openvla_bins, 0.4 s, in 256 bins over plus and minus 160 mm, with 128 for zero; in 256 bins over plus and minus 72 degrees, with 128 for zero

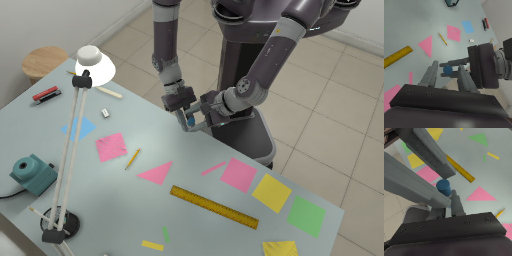R -11 -7 850, 31 89 34, -85 42 -32, 18. L 0 -23 801, -68 32 66, -24 -95 22, 47. Camera 895, 0 -54 -84

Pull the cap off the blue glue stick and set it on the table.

128 128 128 128 128 128 0 127 127 128 128 128 128 127
